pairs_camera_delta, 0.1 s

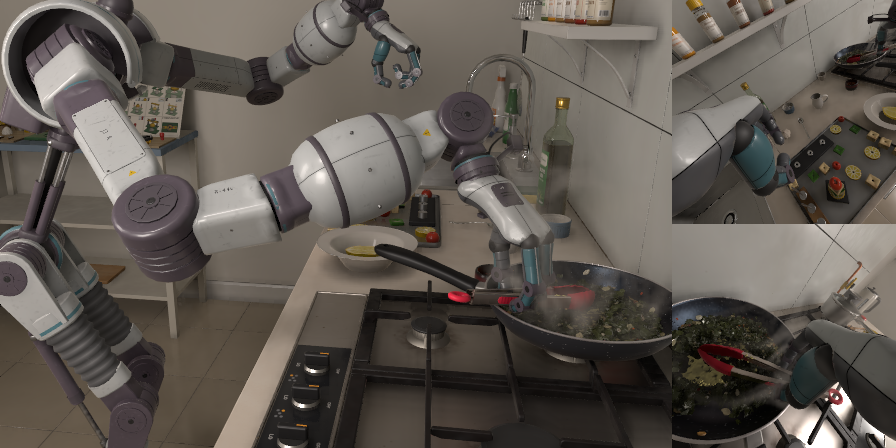R 257 98 912, 6 94 33, 39 29 -88, 23, tips 22 34 153, 30 78 154, 7 77 153. L 147 -335 1588, -7 98 16, -90 -14 42, 7, tips 24 -38 133, 26 -78 135, 9 -54 93. Base. Camera 480, 0 -95 -32

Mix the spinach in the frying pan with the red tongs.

R: position x=+0 y=+0 z=+0 rotation rx=+0.0 ry=+0.0 rz=+0.1 grip=-15 thumb thumb_x=+1 thumb_y=+23 thumb_z=-7 index index_x=+0 index_y=-13 index_z=-4 middle middle_x=+0 middle_y=-11 middle_z=-5 | L: grip=+1 thumb thumb_x=+0 thumb_y=+0 thumb_z=+0 index index_x=+0 index_y=+0 index_z=+0 middle middle_x=+0 middle_y=+0 middle_z=+0 | base forward=+0 left=+0 turn_left=+0.0
